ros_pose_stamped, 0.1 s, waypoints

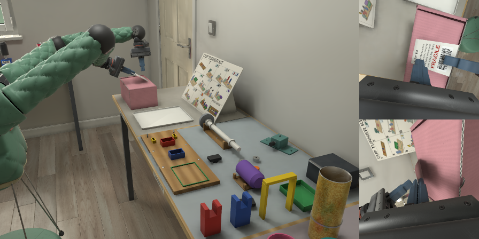R 749 400 177, 88 1 -47, -47 -1 -88, 0. L 817 424 186, 0 -29 -96, -100 -1 0, 0. Base. Camera 398 -1324 643, 32 86 -40, 94 -35 -2
right_pose: {position: {x: 0.7492, y: 0.3998, z: 0.1774}, orientation: {x: -0.611, y: 0.603, z: -0.362, w: 0.364}}
right_gripper: {position: 0.0003}
left_pose: {position: {x: 0.8174, y: 0.4243, z: 0.1861}, orientation: {x: 0.703, y: -0.696, z: 0.102, w: 0.103}}
left_gripper: {position: 0.0000}
base: {forward: 0.0000, left: 0.0000, turn_left: 0.000}

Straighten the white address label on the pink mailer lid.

right_pose: {position: {x: 0.7414, y: 0.3987, z: 0.1589}, orientation: {x: -0.612, y: 0.599, z: -0.363, w: 0.368}}
right_gripper: {position: 0.0032}
left_pose: {position: {x: 0.8103, y: 0.3992, z: 0.1622}, orientation: {x: 0.701, y: -0.699, z: 0.098, w: 0.103}}
base: {forward: -0.0001, left: 0.0007, turn_left: 0.000}
